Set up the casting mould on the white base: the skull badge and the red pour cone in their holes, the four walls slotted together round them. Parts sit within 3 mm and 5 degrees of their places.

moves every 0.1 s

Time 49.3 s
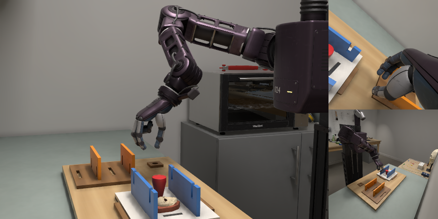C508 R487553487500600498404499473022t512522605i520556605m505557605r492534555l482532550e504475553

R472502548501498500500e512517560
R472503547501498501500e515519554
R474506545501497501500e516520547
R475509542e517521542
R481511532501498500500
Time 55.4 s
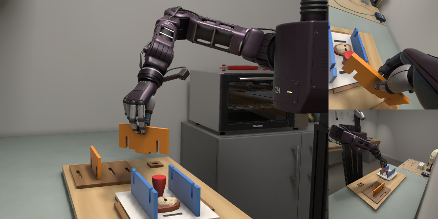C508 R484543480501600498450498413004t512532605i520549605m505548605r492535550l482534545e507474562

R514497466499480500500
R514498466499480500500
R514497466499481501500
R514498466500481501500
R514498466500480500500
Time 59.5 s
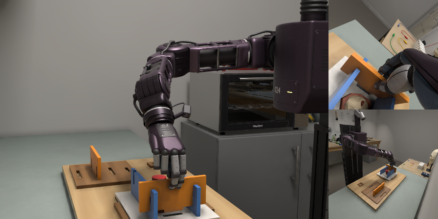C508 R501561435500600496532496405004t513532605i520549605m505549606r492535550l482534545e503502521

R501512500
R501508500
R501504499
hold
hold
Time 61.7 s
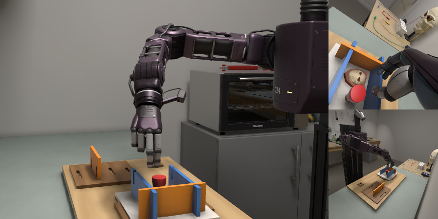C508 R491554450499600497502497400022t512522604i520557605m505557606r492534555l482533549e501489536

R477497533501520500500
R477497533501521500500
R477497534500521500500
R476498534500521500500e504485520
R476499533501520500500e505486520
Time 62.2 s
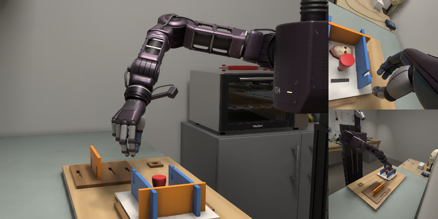C508 R478553469499600497463497407022t512522604i520557605m505557606r492533556l482533550e502481549

R477499532501520499500e504496522
R477499533501521499500e503507526
R477499534501521500500
R477500534501521500500
R477500533501521500500
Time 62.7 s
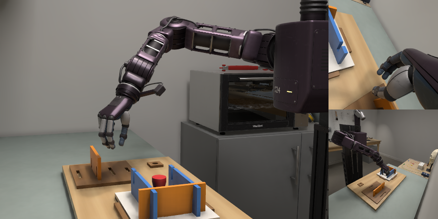C508 R466552486499600498433498426022t512522604i520557605m505557606r492533556l482533550e504481560

R476500532501521500500
R476501532501520500500
R476502533501520500500e504502512
R477504534500521500500e504501511
R477505533500521500500e503505510
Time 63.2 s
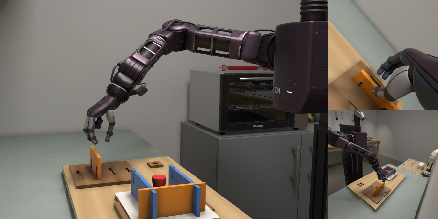C508 R454554503500600499411499454022t512522604i520557605m505557606r492533556l482533550e506483567

R480507528501517500500e501507506
R487511519501512500500e500508503
R493509510501507500500
R498505504
hold
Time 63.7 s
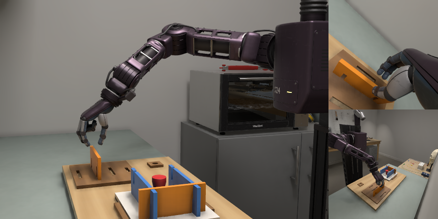C508 R448558510500600500405500468022t512522604i520557605m505557606r492533556l482533550e506486569

hold
hold
R501502498
R501506498
R502511497500499501500
R502513498
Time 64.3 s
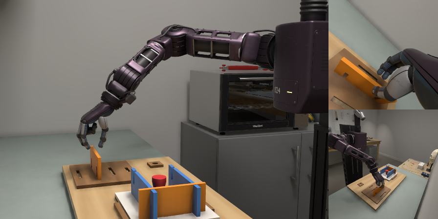C508 R449560510500600500405500468022t512522604i520557605m505557606r492533556l482533550e506488568

R502512498
R501509499
R501505499
hold
R501499499
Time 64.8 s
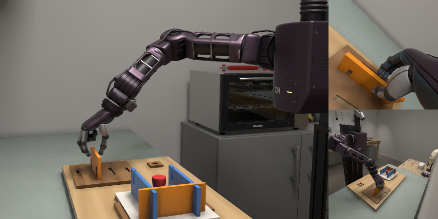C508 R449564510499600500405499467022t512522604i520557605m505557606r492533556l482533550e506490568

Rt500505500i500495500m500494499
hold
Rt500505500i500494500m500494500
Rt500505500i500494500m500495500
Rt500505500i500494500m500495500
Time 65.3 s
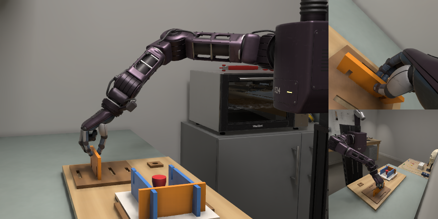C508 R449564510499600500405499467008t512528605i520549606m505549605r492533556l482533550e506490568

Rt500505500i500494500m500495500
Rt501500500i500494500m500495500
Rt501505499i499498499m500498499
Rt501508497i499497498r500500498l500500498
R501497499i499498498
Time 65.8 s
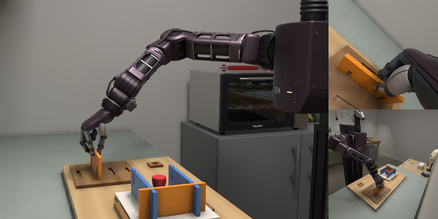C508 R449564510499600500405499467005t512529605i520545606m506546605r492533555l482533549e506490568

R501493499t501511497i500496498m499496499r500500497
R501485499l501500498
R501479500
R501476500i499498498m500496498r500500498l500501498e503485503
R501477500e503484502
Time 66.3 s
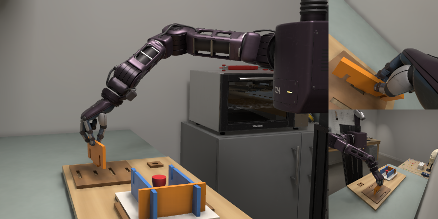C508 R449557510499600500405499467004t511528605i520544606m505546606r492533552l483533547e507486569

R501481499
R501488499
R501494499r500501499l500501499
hold
hold
hold
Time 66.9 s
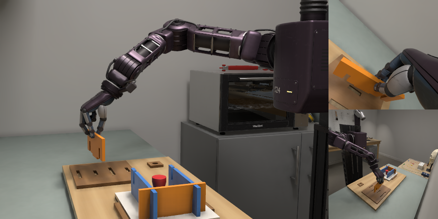C508 R449552510499600500405499467004t512528605i520544606m505546606r492534550l482535545e507483569

R504495497500498500500
R507492493500495500500
R512488487500489500500
R518487481500484500500
R521488477500481500500
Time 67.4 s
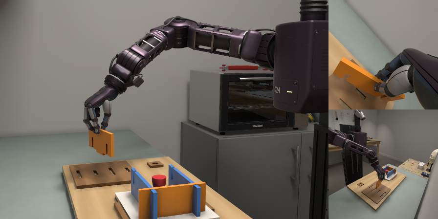C508 R454547504499600500412499452004t512528605i520544606m505546606r492534550l482535545e508481569

R522490476500480500500
R522491476500479500500
R522492476500479500500e499494494
R521493476500480500500e499495494
R522494475500480499500t503511497r500501499e498498493
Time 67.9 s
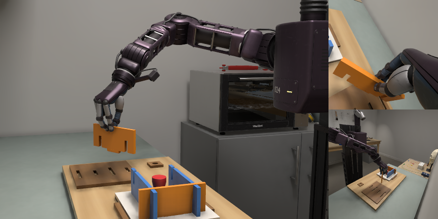C508 R464544492499600500434499425004t512529605i520544606m505546606r492534550l482535545e508478567

R522495475500479499500e497501492
R522495476500479500500e497501492
R522495476499479500500
R522495476499480500500
R522496476500479499500
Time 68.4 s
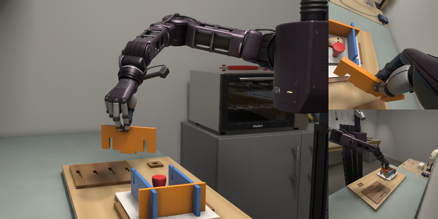C508 R473542482500600499461499408004t512529605i520544606m505546606r492535549l482535545e506479563

R521496476500479500500
R522497476500479500500
R522498476500480500500
R522499476500480500500
R521501476500480500500
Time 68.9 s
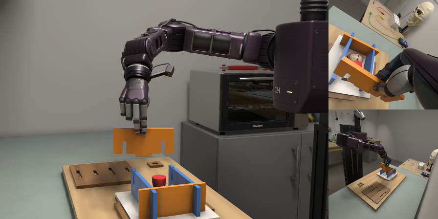C508 R484541469500600500499500400004t512529605i520544606m505546606r492535549l482535545e503484555

R520505477500481500500e495511478
R518510479500483500500e496511479
R513513486500489500500
R506512494499495500500
R502508499
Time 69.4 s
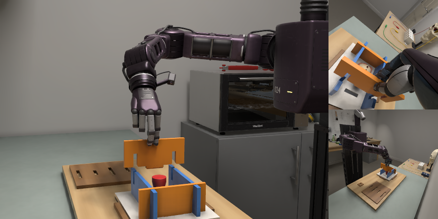C508 R490546462500600499520499402004t512529605i520544606m505546606r492535549l482535545e501490547

R501502500500500500500
hold
hold
hold
R501503500500498500500
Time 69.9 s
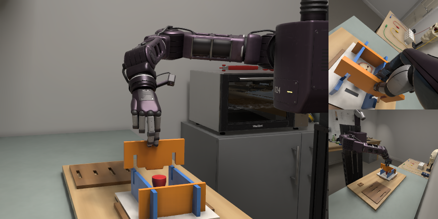C508 R490546462500600499520499402004t512529605i520544606m505546606r492535549l482535545e501490547

R502507500500497499500
R502514499500497499500
R501518499
R501517499
R501511500
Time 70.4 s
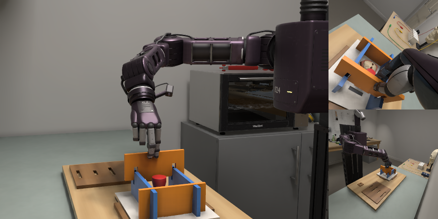C508 R490553462501600499523499403004t512529605i520544606m505546606r492535549l482535545e500495546

R501505500
hold
R501500499
hold
hold
hold
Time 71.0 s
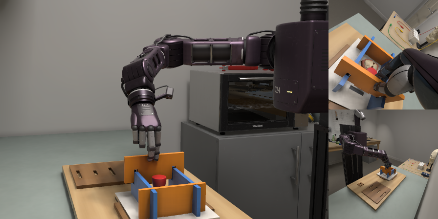C508 R490554462501600499523499403004t512529605i520545606m505546606r492535549l482535545e500496546

R501502500
R501505500500499500500
R501510500
R502513499
R502514499e500507498
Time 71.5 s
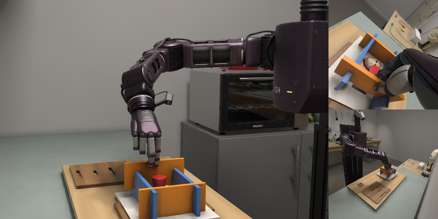C508 R490559462502600499524499403004t512529605i520545606m505546606r492535549l482535545e500499546

R501513499e500505497
R501511499e500504497
R501508500
hold
R501501500
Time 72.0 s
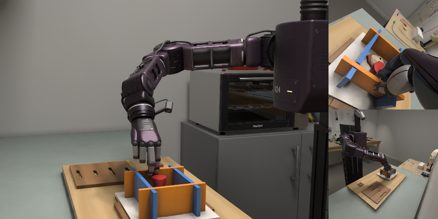C508 R490563462501600499524499403004t512529605i520545606m505546606r492535549l482535545e501501545

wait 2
R501500501t502505499i499498499m500498499
R500500502t501500500i500501500m500499500
Rt500498500i500502501m500502500
Rt500496500i500504501m500504500
Rt500494499i500512500m500506499r500500501l500500501
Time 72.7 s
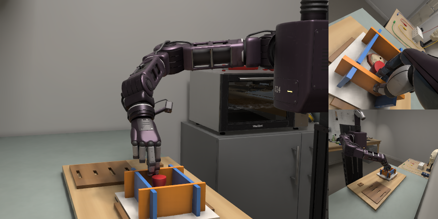C508 R490563463501600499524499403010t512526605i520548607m506549606r492535549l482535545e501501546

Rt500498499i500510498m500506499l500498502
Rt500501500i500505499m500502500r500500502l500499503
Ri500499499l500500501
Rt500502500r500500502l500500501
R501498499l500500501
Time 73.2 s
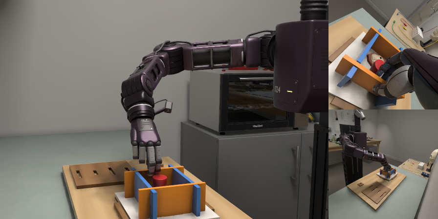C508 R490563463501600499524499403014t512526605i520553606m506552606r492535552l482534547e501501546

R501494499i500499500r500500502
R502487500i500499500l500500501
R502475500r500499503l501499502
R504466501t500493500i500507500m500507500
R512460505t500482500i500518500m500518500e501474510
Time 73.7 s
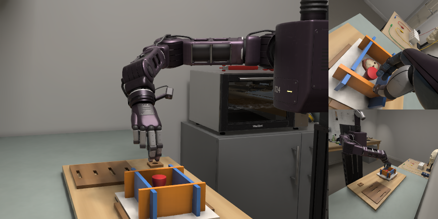C508 R491552463501600499524499403020t512524605i520555606m506556606r492534555l482532550e501496547

R520462509e503471516
R527469513e504476518
R528479514e505481519
R523490511e504488514
R516496507e503492510
